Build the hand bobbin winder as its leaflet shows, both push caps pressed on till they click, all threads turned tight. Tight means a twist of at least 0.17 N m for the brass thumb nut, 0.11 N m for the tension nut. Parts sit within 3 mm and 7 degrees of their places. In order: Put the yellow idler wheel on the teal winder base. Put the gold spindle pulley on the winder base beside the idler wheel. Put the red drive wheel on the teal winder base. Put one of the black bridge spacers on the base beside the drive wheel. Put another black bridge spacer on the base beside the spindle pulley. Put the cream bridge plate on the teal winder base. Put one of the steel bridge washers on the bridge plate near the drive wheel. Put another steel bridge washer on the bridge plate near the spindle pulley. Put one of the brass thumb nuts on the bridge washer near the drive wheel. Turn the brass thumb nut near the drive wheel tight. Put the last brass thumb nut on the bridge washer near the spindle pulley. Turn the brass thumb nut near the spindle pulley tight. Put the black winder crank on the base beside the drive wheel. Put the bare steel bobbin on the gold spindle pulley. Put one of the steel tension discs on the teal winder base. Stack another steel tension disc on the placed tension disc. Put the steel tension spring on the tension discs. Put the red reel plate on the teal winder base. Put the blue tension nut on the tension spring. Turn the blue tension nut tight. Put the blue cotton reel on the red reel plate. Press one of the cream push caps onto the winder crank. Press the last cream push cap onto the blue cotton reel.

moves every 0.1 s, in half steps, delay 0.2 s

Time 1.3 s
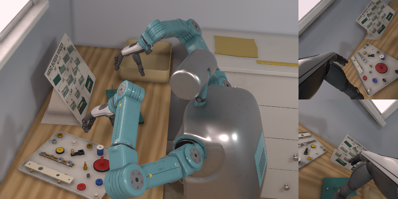C533 R488720639500600500407500536096t515488623i521606624m504606625e551695688 L470726542500600500593500464096t515512623i521394624m504394625e493712468

hold
R500496500 L500496500
R502488499e496498500 L502488499e495496504
R504476498e493492499 L504476498e494490505
R504466498501500502500e497482497 L504468498501500502500e496480506
R504458498e499472494 L502460499e498470505
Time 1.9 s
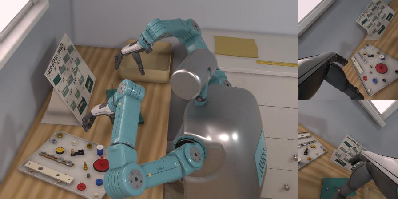C533 R488718639500600500407500536096t515488623i521606624m504606625e550695687 L470724541500600500593500464096t515512623i521394624m504394625e492712468

R502450499e502466490 L502450499e499462507
R500444500e503462488 L502442499e499458512
R500452500e504464489 L500452500e500464509
R500460500e506466493 L500460500e502466505
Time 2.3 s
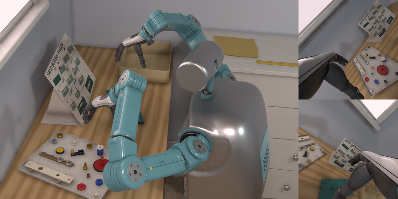C533 R489706639499600500407499536096t515488623i521606624m504606625e550687685 L471713541499600500593501464096t515512623i521394624m504394625e492704470

R500456500e507462492 L500456500e504462505
R500456500e507462492 L500456500e506460504
R500458500e507462492 L501458502e506462504
R500460500e507464492 L500462500e505464502
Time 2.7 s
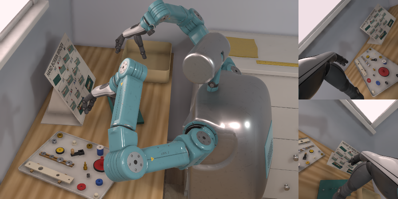C533 R489697639499600500407499536096t515488623i521606624m504606625e552679684 L471703541499600500593501464096t515512623i521394624m504394625e492696471

R500462500e507464492 L500462500e505466502
R500462500e506466493 L500462500e503466503
R500460500e506464493 L500458500e504464505
R500460500e507462492 L498460501e503464503
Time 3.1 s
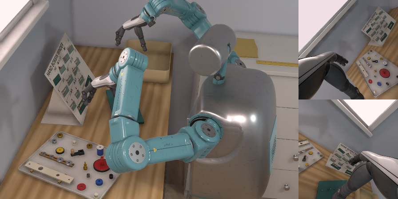C533 R489690639499600500407499536096t515488623i521606624m504606625e553674682 L471696541499600500593501464096t515512623i521394624m504394625e493690472

R500462500e508464494 L500464500e505466502
R498464501e506466495 L500464500e503468503
R498460501e506462493 L498458501e504464505
R498458501e506460493 L498458501e504462505
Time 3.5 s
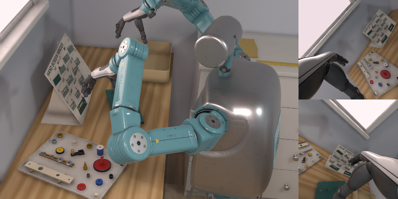C533 R489680639499600500407499536096t515488623i521606624m504606625e554664681 L471687541499600500593501464096t515512623i521394624m504394625e494681473

R500456500e506458493 L498456501e502462505
R498456501e506458493 L498456501e502462505
R498456501500500500500e505458491 L498456501e501462508
R498460501e503462492 L498460501e501466508
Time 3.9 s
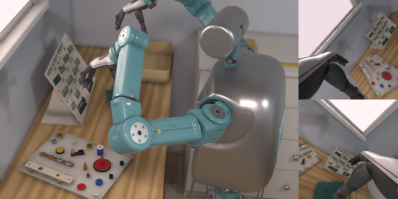C533 R488671639499600500407499536096t515488623i521606624m504606625e556655679 L470678541499600500593501464096t515512623i521394624m504394625e495673474

R498466501e504466494 L498466501499500498500e501470506
R498474501e503470497 L498474501e500476504
R498486501e502480499 L500484500e498488505
Re500492500 L500494500e497500503
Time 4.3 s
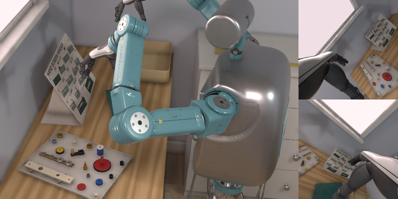C533 R488664639500600500407500536096t515488623i521606624m504606625e556649678 L470671541500600500593500464096t515512623i521394624m504394625e495668475

R498500501499500498500 L498500501
hold
hold
hold
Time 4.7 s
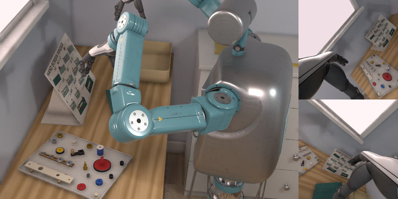C533 R488663639501600500407501536096t515488623i521606624m504606625e556647678 L469670542500600500593500464096t515512623i521394624m504394625e495667476

L502498499
B500500502
B500499509
B500498518
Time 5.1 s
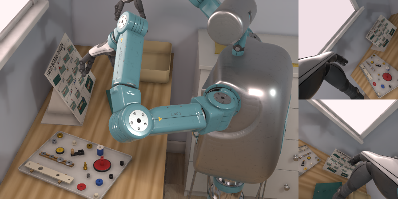C533 R488663639500600500407500536096t515488623i521606624m504606625e556647678 L470670541500600500593500464096t515512623i521394624m504394625e495667476

B500497528
B500496537
B500495545
B501494552
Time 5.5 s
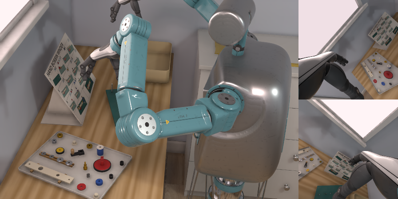C533 R482663632500600500404500528096t515488623i521606624m504606625e548647676 L472670533500600500596500472096t515512623i521394624m504394625e503667469

B501494558
B501493564
B501493570
B501492574
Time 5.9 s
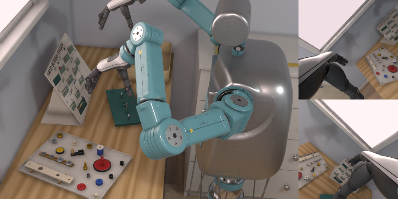C533 R473663614501600500401501511096t515488623i521606624m504606625e530647669 L480670515500600500599500489096t515512623i521394624m504394625e521667458

B500492577
B500491580
B501491581
B501491581
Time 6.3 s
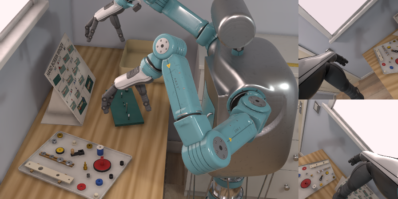C533 R466663588501600500401501488096t515488623i521606624m504606625e508647655 L496670494500600500599500513096t515512623i521394624m504394625e550667447

B501492580
B501492578
B501492574
B501492570
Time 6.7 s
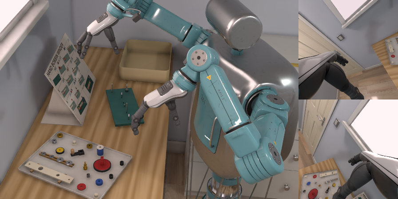C533 R465663564501600500406501467096t515488623i521606624m504606625e494647640 L515670478500600500594500534096t515512623i521394624m504394625e573667444

B501493566
B501494560
B500494553
B500495545
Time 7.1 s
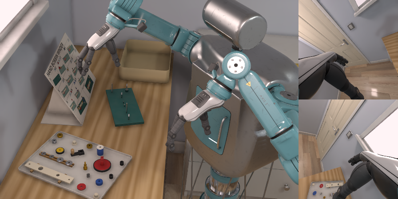C533 R469663540500600500415501448096t515488623i521606624m504606625e481647620 L536670467500600500585500553096t515512623i521394624m504394625e600667446

B500496538
B500497529
B500498520
B500499511
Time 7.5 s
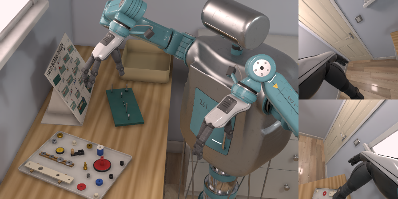C533 R474663525500600500423500436096t515488623i521606624m504606625e474647604 L551670462500600500577500564096t515512623i521394624m504394625e620667451

hold
hold
hold
hold
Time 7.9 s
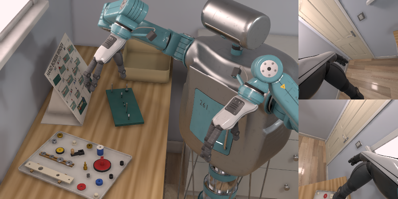C533 R475663523500600500424500435096t515488623i521606624m504606625e474647602 L553670461500600500576500565096t515512623i521394624m504394625e623667452

E499500
E486500
E461500
E429500
E397499
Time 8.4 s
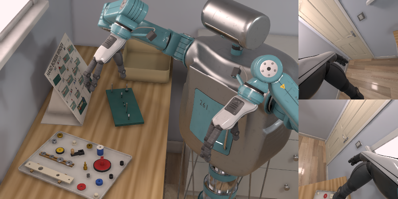C533 R475663523500600500424500435096t515488623i521606624m504606625e474647602 L553670461500600500576500565096t515512623i521394624m504394625e623667452

E372499
E358499
E355499
E365499
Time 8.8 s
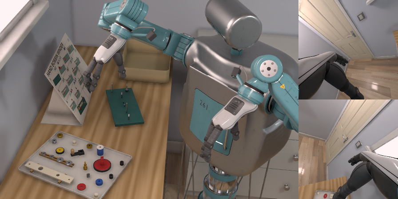C533 R475663523500600500424500435096t515488623i521606624m504606625e474647602 L553670461500600500576500565096t515512623i521394624m504394625e623667452

E386499
E416500
E451500
hold
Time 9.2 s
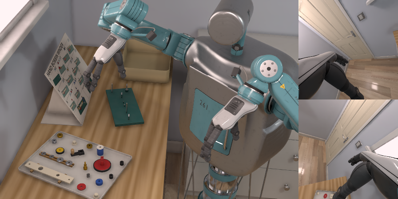C533 R475663523500600500424500435096t515488623i521606624m504606625e474647602 L553670461500600500576500565096t515512623i521394624m504394625e623667452

hold
hold
hold
hold
